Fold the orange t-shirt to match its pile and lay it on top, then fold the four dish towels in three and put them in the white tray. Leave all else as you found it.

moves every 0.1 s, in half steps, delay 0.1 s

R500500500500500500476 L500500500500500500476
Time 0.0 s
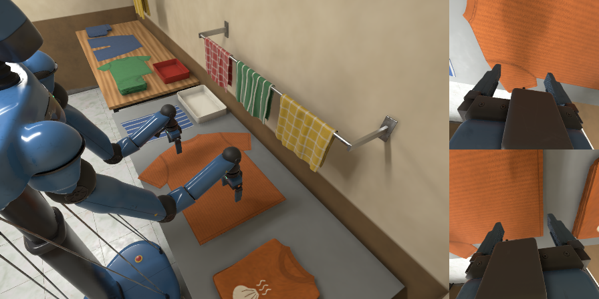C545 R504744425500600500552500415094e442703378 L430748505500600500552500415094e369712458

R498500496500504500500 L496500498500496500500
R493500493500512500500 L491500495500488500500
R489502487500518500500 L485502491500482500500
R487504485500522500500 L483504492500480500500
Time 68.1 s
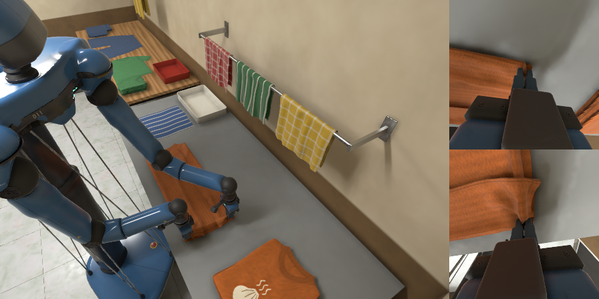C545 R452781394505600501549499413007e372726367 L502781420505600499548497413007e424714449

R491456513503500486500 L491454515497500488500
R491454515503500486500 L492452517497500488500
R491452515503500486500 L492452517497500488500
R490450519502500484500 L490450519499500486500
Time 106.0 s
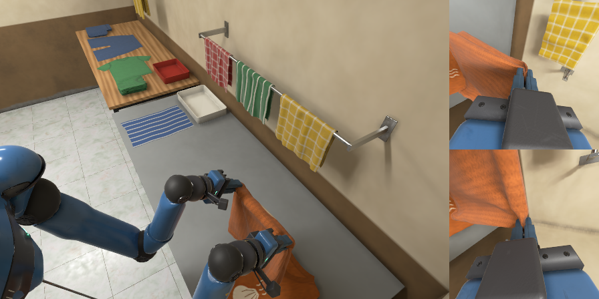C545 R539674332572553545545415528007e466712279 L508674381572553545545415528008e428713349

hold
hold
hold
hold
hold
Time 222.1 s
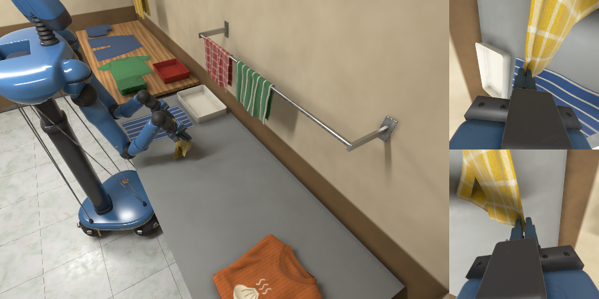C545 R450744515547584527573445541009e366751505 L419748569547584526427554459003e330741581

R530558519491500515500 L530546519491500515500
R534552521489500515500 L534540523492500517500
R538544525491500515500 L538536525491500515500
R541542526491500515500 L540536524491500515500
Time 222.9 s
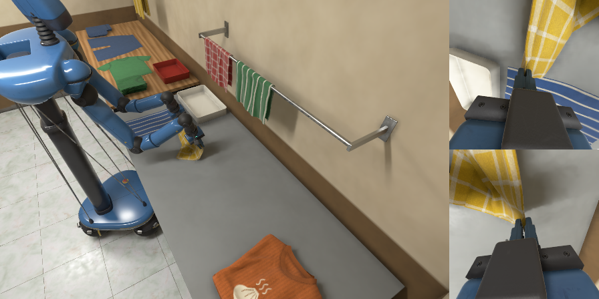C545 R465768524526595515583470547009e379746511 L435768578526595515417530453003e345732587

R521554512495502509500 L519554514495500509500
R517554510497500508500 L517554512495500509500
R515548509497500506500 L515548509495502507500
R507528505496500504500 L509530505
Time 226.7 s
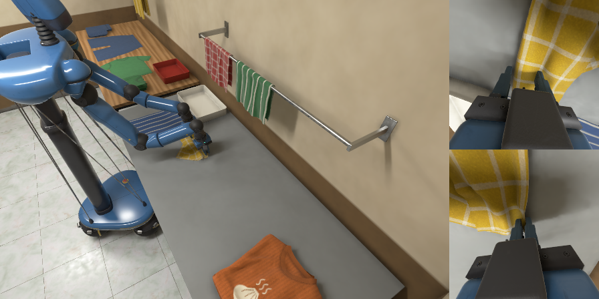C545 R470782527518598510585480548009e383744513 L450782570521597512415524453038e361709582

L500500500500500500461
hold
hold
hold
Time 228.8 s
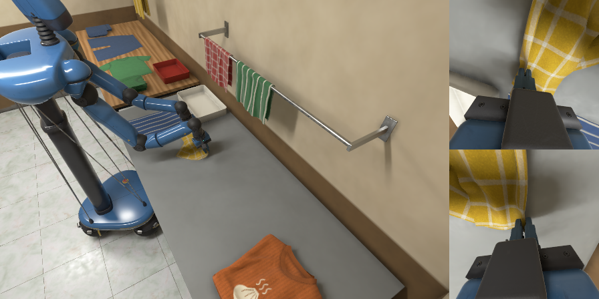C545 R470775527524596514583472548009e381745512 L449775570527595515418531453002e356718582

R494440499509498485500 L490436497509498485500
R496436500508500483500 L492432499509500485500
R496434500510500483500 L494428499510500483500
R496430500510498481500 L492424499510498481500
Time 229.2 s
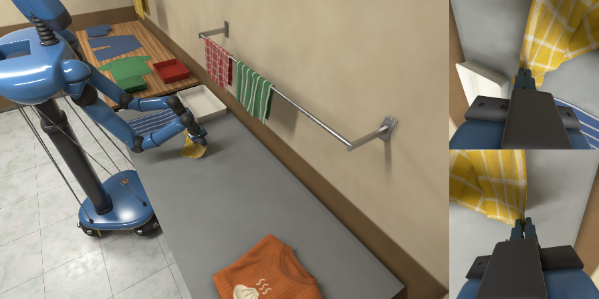C545 R469761527537591521578458546009e378747510 L447760569538590521422544455002e350725580

R494424503510498481500 L490420501510498481500
R493420507512500481500 L490418505512498481500
R491420511512500479500 L487418507512498481500
R489420513512498479500 L485418511512500479500
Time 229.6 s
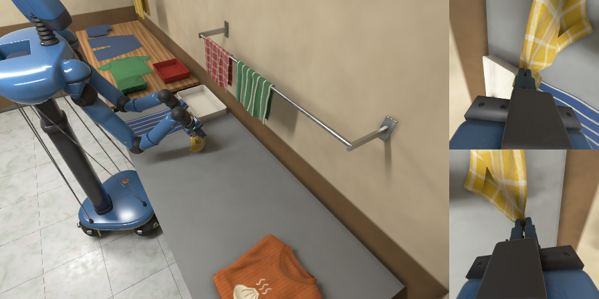C545 R467743528550582528570442542009e377747509 L444742570551581529431558458002e346728578

R488422517512498479500 L485418515512500479500
R486424519512500481500 L486420519512500481500
R486428521512502483500 L486426521512500483500
R486434523510502483500 L484432524511500485500
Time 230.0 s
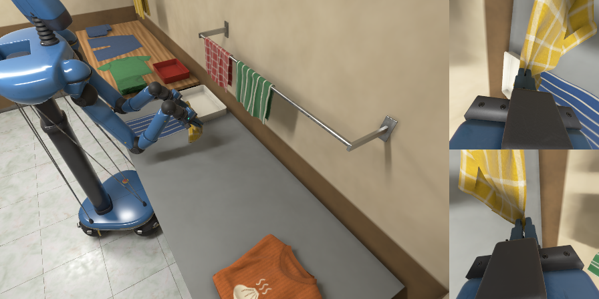C545 R464726532562570535561429536009e377747509 L441724574563570535440572464002e344730578

R485440528509500485500 L484438526509500487500
R483442530509500487500 L483442528509502487500
R483448530509500489500 L483448530507502489500
R481454530507500489500 L483454530507500489500
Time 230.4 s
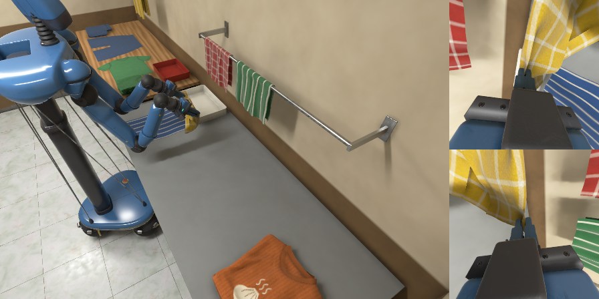C545 R461713539569561539553421530009e379746512 L437711580569561538447579469002e343731578

R483460528505500491500 L483458530507500491500
R484466524505502493500 L484466526505500493500
R491480515 L491480515
hold
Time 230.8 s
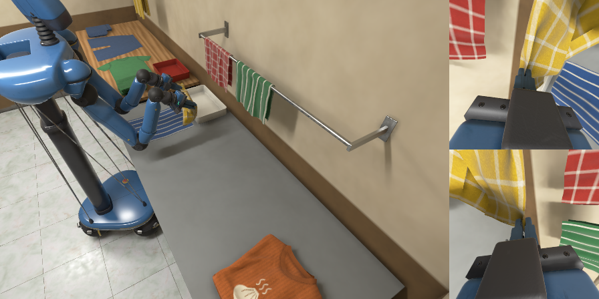C545 R457706544572556541549417527009e380745514 L434704585572556540451583472002e343732580

hold
hold
hold
hold
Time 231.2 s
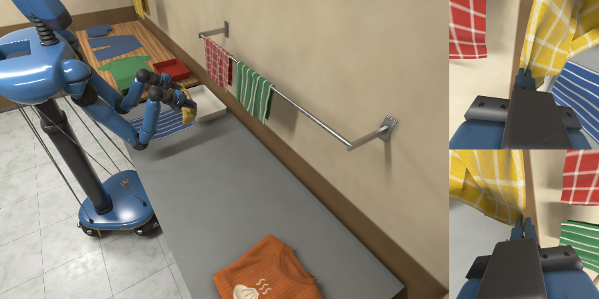C545 R458706544572556541549417527009e380745514 L434704585572556541451583472002e343731580

R498500500500500498500
R498490504502500496500 L498490504502500496500
R500464518505500491500 L500464518505500491500
R501442530507500487500 L499440530509500487500
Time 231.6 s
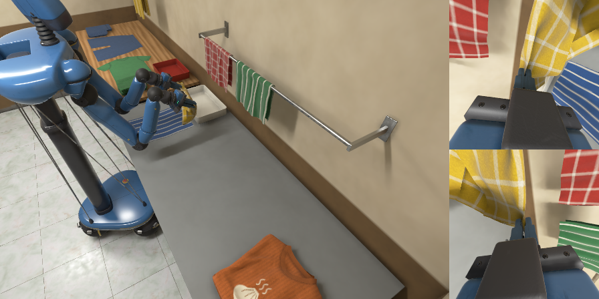C545 R457703545574553542546415526009e381745515 L434701587574553541454585474002e343731580

R499428536508500483500 L498428538510500483500
R498424538508498483500 L498426542510500481500
R499430536508500483500 L500428538508500483500
R494470525507500487500 L494468525507500487500
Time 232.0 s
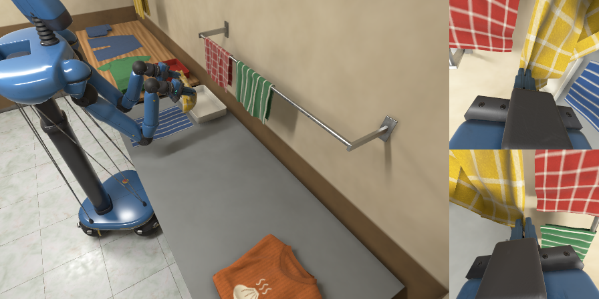C545 R457687554580540545535408520008e387740521 L434685595580541544465591480002e347729582

R478558500503500494500 L478556500505500493500
R466626481 L464626481
R470598481 L470600481
R500480498 L500482500
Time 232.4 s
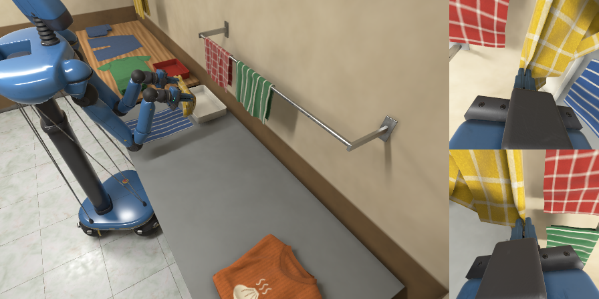C545 R452704552581537545532407518008e365752515 L428702594581537545468593482002e332741585

R530388517 L530386519
R532406519 L534404519
R502520500 L504520500
R470614481 L470614481
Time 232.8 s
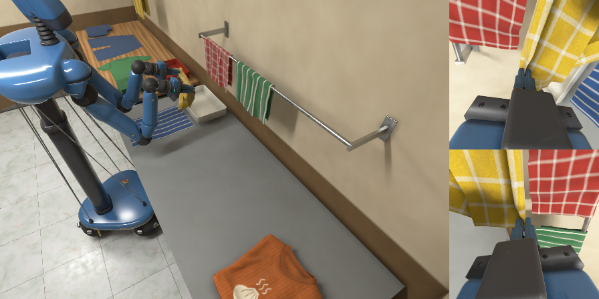C545 R457693554581538545533408519008e380745520 L433690596581538545466592482002e342733583

R464594479502500498500 L462594481
R492476499 L492478499
R528386519 L528386517
R538410521 L538408523
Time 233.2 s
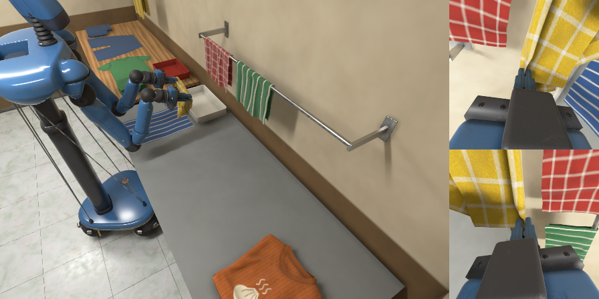C545 R454692553581536545531407518008e379745519 L430689595581537545468593482002e341734583

R514528505 L515528507
R483610492 L485610489
R473580486 L473580486
R481522492 L481524494
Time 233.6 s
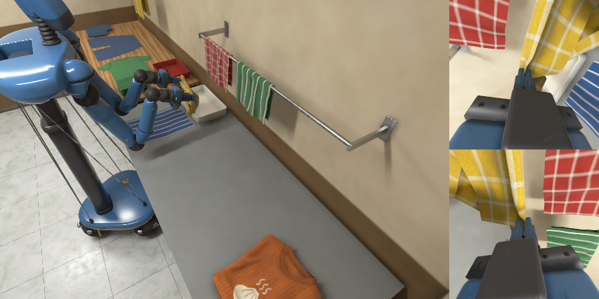C545 R455703553581537546532407518008e368751516 L431701595581537545468593482002e334740585

hold
hold
hold
hold
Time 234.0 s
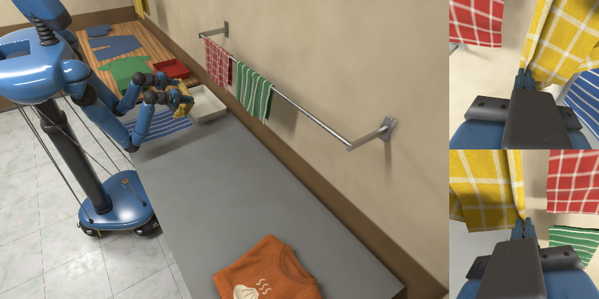C545 R455704553581537545532407519008e367751516 L431702595581538545467593482002e333740585

hold
hold
R498498498 L496498498
R498498500 L498498498
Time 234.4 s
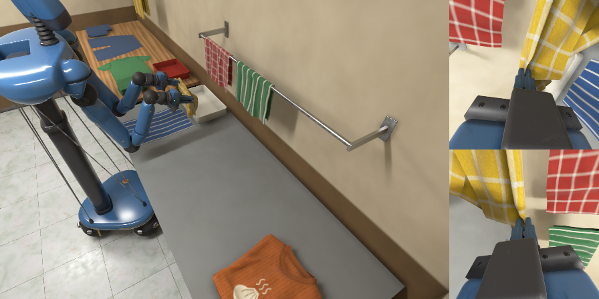C545 R454704553581537545532407518008e367751516 L430701595581537545467593482002e333740585

L498498498
hold
hold
hold
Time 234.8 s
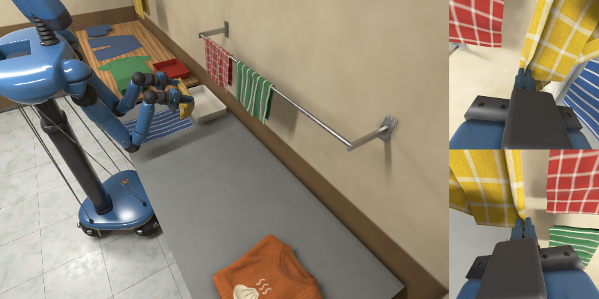C545 R454704553581537545532407518008e367751516 L430701595581537545467593482002e333740585

hold
hold
hold
hold
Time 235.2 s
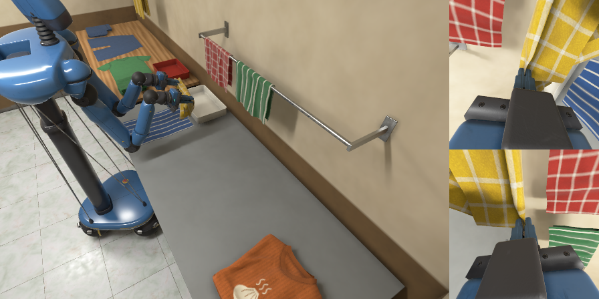C545 R454704553581537545532407518008e367751516 L430701595581537545467593482002e333740585

hold
hold
hold
hold
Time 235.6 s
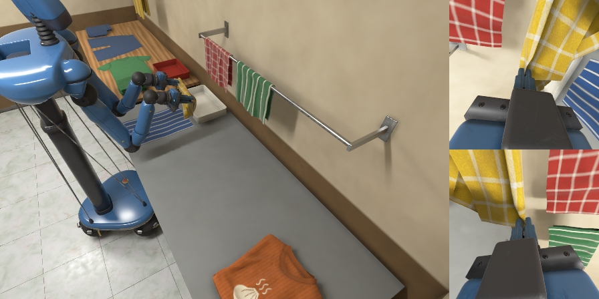C545 R454704553581537545532407518008e367751516 L430701595581537545467593482002e333740585

hold
hold
hold
hold
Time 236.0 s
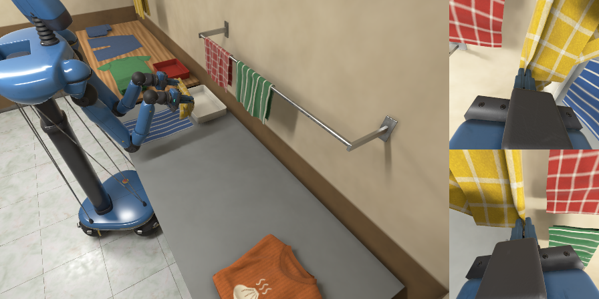C545 R454704553581537545532407518008e367751516 L430701595581537545467593482002e333740585

hold
hold
hold
hold
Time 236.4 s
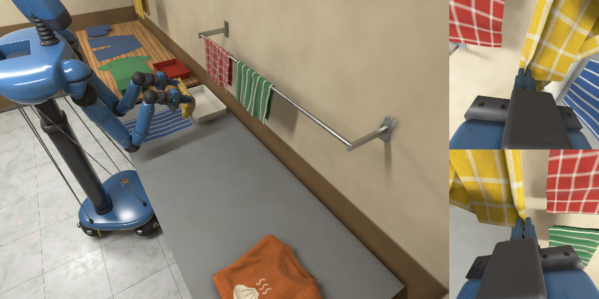C545 R454704553581537545532407518008e367751516 L430701595581537545467593482002e333740585

hold
hold
hold
hold
